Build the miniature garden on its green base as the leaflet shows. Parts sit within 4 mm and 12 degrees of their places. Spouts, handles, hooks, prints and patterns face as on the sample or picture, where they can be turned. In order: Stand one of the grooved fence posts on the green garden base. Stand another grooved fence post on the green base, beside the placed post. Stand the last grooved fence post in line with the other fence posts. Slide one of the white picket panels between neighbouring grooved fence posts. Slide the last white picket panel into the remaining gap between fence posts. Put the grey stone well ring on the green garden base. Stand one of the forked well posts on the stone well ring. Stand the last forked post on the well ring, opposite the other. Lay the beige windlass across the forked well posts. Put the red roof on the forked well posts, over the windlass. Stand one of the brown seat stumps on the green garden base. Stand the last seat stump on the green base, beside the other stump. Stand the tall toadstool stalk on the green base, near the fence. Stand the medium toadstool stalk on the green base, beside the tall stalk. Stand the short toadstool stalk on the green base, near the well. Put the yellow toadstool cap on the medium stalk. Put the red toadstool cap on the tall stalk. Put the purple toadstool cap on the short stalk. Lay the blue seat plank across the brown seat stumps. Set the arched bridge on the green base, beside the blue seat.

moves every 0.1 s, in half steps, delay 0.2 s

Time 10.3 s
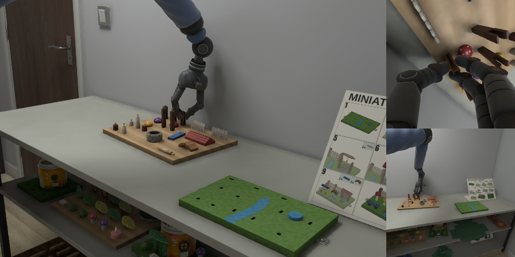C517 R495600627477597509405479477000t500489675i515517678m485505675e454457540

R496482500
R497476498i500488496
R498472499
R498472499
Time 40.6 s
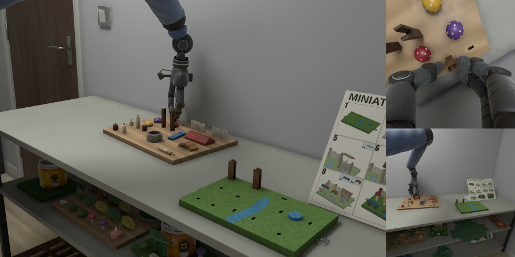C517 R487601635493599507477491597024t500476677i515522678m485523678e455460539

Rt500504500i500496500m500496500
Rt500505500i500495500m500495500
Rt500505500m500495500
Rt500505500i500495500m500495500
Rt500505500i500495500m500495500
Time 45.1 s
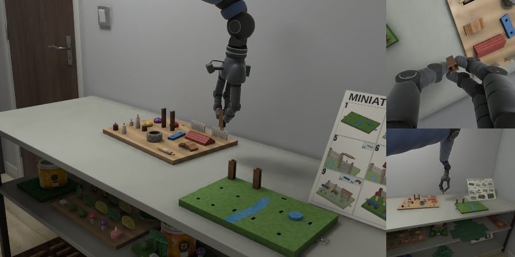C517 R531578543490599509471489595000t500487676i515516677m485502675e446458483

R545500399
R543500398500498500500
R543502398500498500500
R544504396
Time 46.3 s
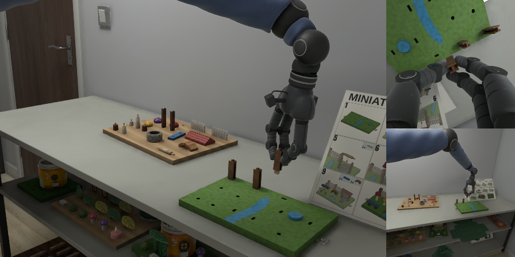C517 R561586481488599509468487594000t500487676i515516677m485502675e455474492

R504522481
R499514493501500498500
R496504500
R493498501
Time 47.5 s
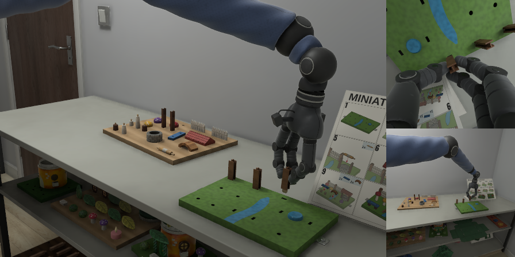C517 R563594477490599508467489594000t500487676i515516677m485502675e456480490

R495506502
R494506499
R493506501
R493504501
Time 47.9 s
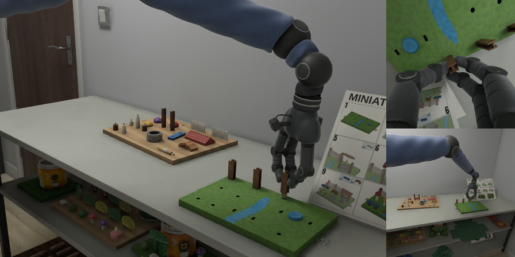C517 R563597477492599508466490594000t500487676i515516677m485502675e455480488

R496504500
hold
R493498501
hold
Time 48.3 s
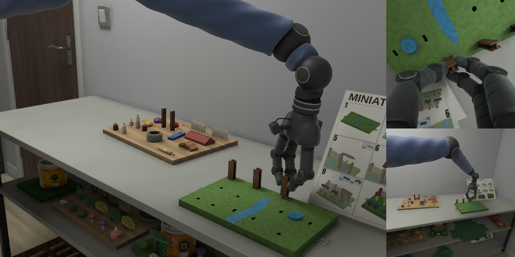C517 R563598477492599508466490593000t500487676i515516677m485502675e456481488

hold
R493498501t500510496i500485494m500497499
R493502501t500517492i500480491m500492496
R494504499t500518492i500479491m500492496
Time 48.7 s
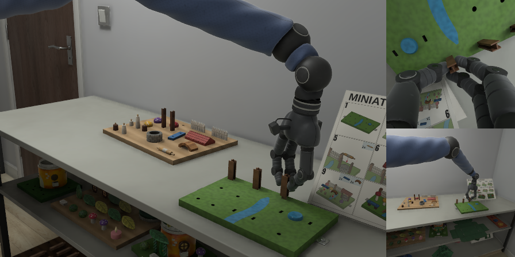C517 R563598477492599508466490593000t500487676i515516677m485502675e455481488

R496506500m500492496
R495506502i500478491
R493508501
R492508498i500478490m500494497
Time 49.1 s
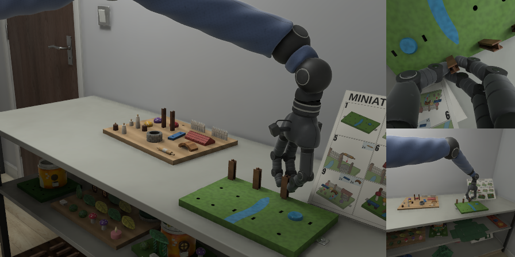C517 R563599477492599508466490593000t500488675i515516677m485499673e456482488

R494508499
hold
hold
R493500501
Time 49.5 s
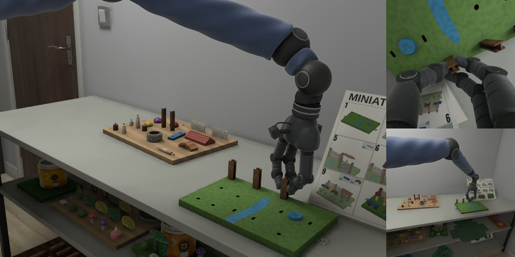C517 R563600477492599508466490594000t500488675i515516677m485499673e456483488

R493498501t500513495i500483494m500495498
R495498502t500504498i500494498m500498499
Rt500499500i500501500m500501500
R493498501t500498500i500502500m500502500
Rt500497500i500503500m500504500
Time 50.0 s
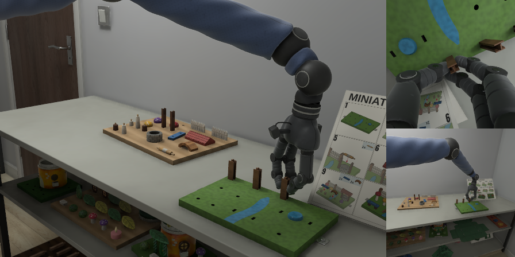C517 R563600477492599508466490593000t500487676i515516677m485499674e456483489

Rt500496500i500504500m500505500
Rt500492500i500508500m500515502
Rt500492500i500506500m500516503
Rt500495501i500502501m500514504
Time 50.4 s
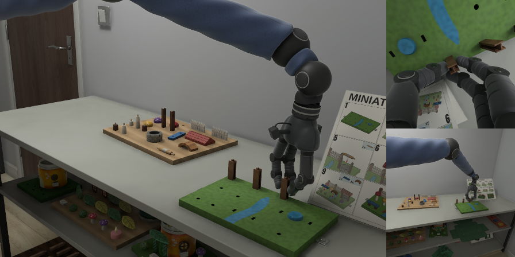C517 R563601477492599508466490593006t500483676i515520677m485504674e456483488

R493492501i500498501m500509503
R492492502
hold
hold
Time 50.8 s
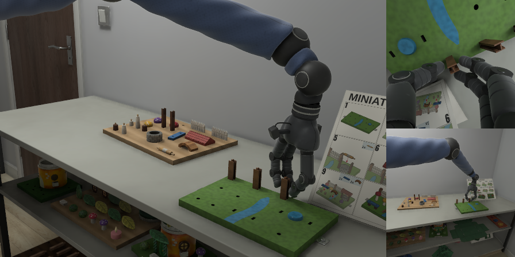C517 R563600477492599508466490593022t500477677i515523678m485519678e456482488

Rm500501500
hold
R494486499
R494470499
R493452505500502500500
R491434511500504500500
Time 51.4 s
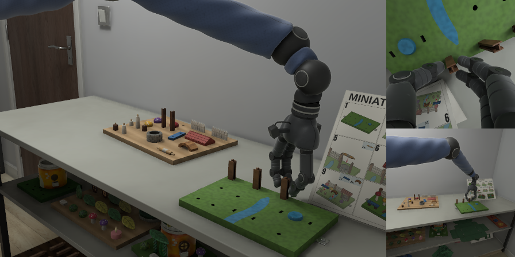C517 R563599477492599508466490594022t500477677i515522678m485521678e455481488

R483432534499510502500
R474444570503520504500
R465464595503528506500t500503499i500498499m500498499
R463476603503530506500t500509497i500493498m500493498
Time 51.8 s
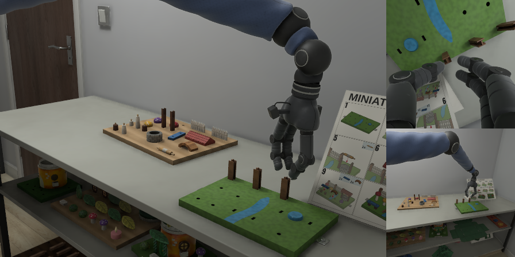C517 R561587483492599508472490595022t500477677i515522678m485521678e453472488

R461486606503532506500t500503499i500497499m500498499
R461490607504532509500t500509497i500493498m500493498
R462492605504532509500t500500501i500499500m500500501
R462494605504532509500t500506498i500495499m500495499
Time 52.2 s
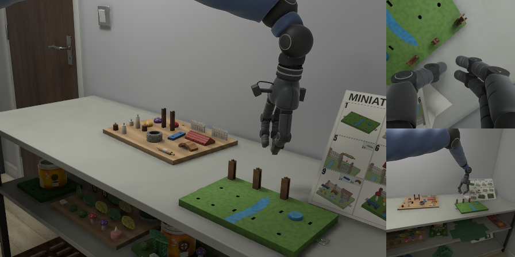C517 R554582505490599512495487599013t500482675i515518677m485517677e451468485

R462494605504530509500t500495503i500503502m500503502
R463494607504530509500t500495502m500503501
R461496607504532509500
R462498605504532509500
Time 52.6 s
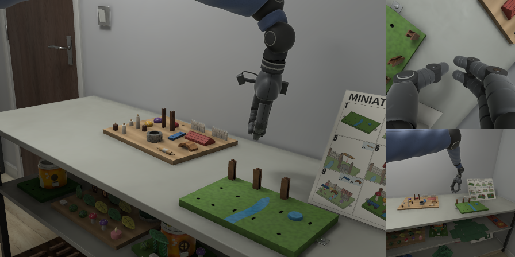C517 R547582528487598516519486597009t500484675i515516677m485516677e451470485

R463498603503530511500
R463498603503530511500
R462500605503532511500
R462502605503532511500
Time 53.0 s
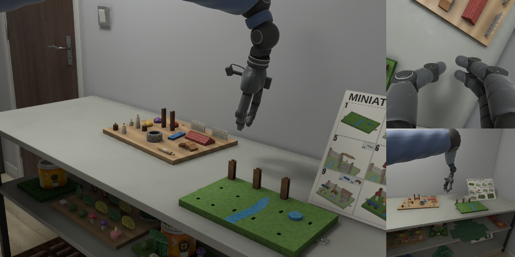C517 R540582552485597521542487590016t500480677i515518678m485518678e453474487

R463504603503530511500
R463506603503530511500
R468512594501528510500
R471518580502524508500
